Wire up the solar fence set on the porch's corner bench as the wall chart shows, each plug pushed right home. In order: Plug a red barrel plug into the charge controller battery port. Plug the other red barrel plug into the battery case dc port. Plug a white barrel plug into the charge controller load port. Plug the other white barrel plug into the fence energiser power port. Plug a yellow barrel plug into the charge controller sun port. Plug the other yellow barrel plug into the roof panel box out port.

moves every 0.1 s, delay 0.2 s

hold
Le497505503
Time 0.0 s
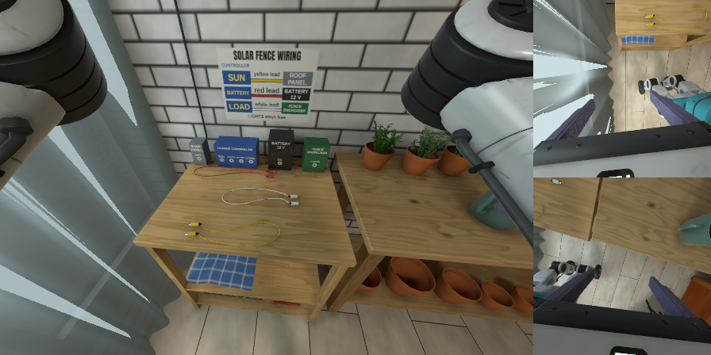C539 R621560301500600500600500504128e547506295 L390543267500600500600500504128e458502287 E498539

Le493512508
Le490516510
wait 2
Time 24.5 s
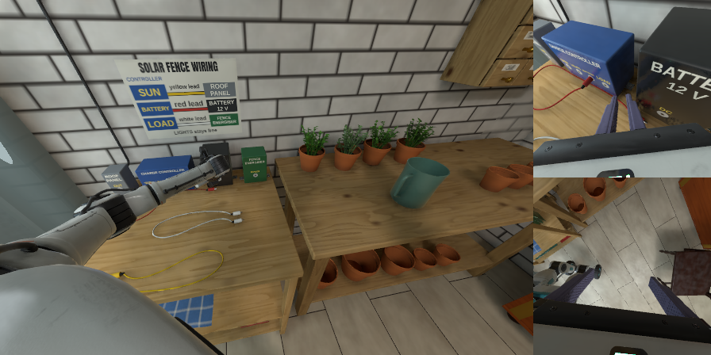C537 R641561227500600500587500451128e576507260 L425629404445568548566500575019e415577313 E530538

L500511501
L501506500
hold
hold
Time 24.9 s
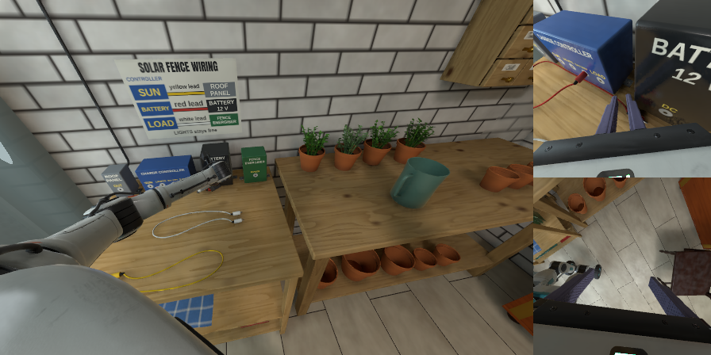C537 R641561227500600500587500451128e576507260 L425636405445568548566500575019e417579313 E530538

L499500500500499500481
hold
L500500500500500500500
hold
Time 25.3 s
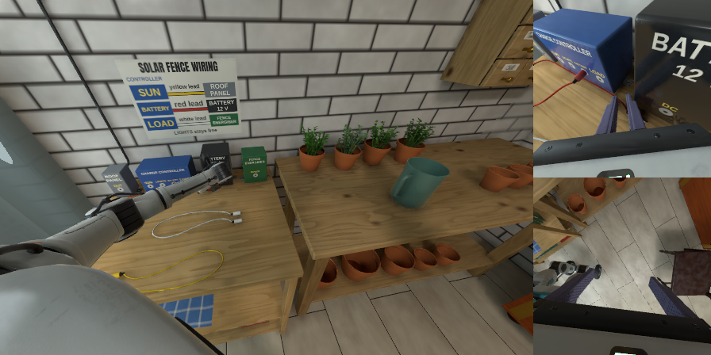C537 R641561227500600500587500451128e576507260 L425636405445568548566500575019e418579313 E530538

hold
hold
hold
hold
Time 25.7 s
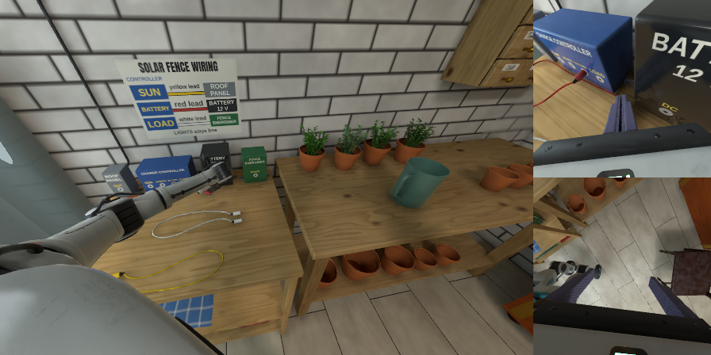C537 R641561227500600500587500451128e576507260 L425636405445568548566500575002e418579313 E530538

L501499497500499500500
L503499493500497500500
L505498489500493500500
L507498485500490500500
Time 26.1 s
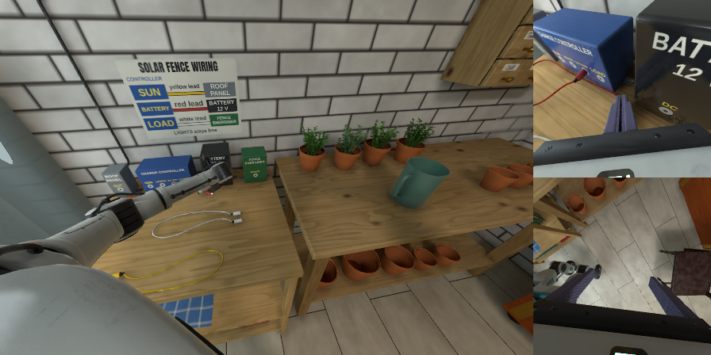C537 R641561227500600500587500451128e576507260 L425636404444568547565500576002e418579313 E530538

L506499483500487500500
L505499483500484500500
L506499484500483500500
L506500483500483500500
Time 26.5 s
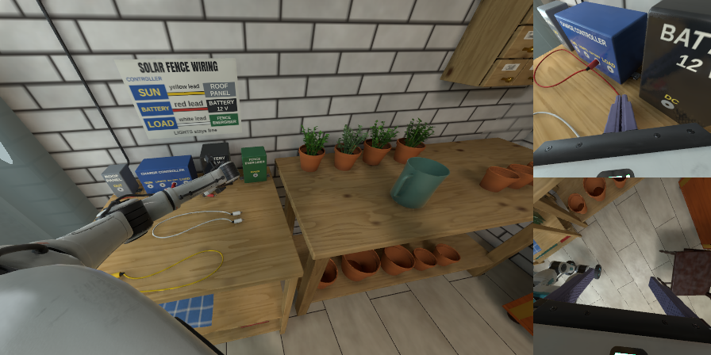C537 R641561227500600500587500451128e576507260 L428635398437568538551500586002e422581314 E530538

L506501483500485500500
L506501485500488500500
L504501489500492500500
L503501494500495500522
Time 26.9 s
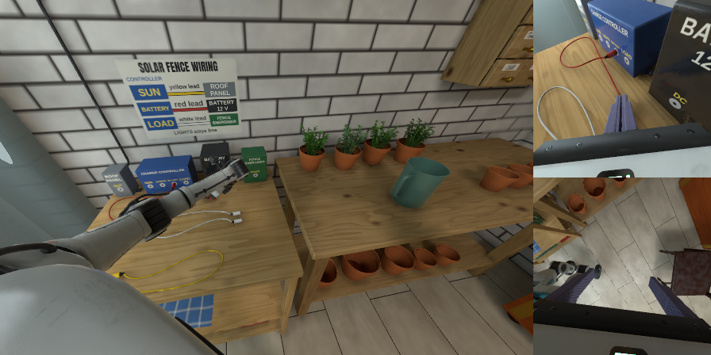C537 R641561227500600500587500451128e576507260 L430635390430568521529499596002e432582316 E530538

hold
hold
hold
hold
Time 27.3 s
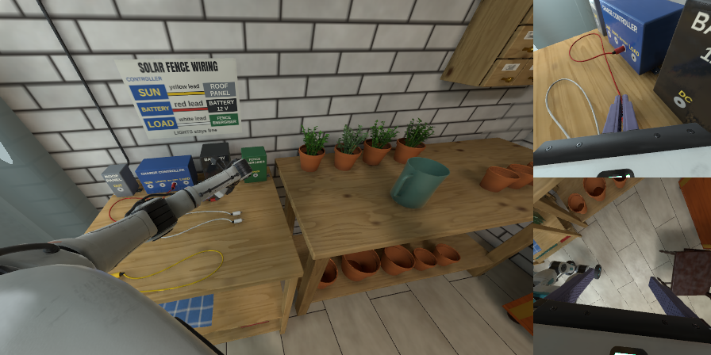C537 R641561227500600500587500451128e576507260 L431636388429568517522499597015e435583316 E530538

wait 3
L504496499
L509490498499500500500
L514485497499504500500e498495503
L515484498499509499500
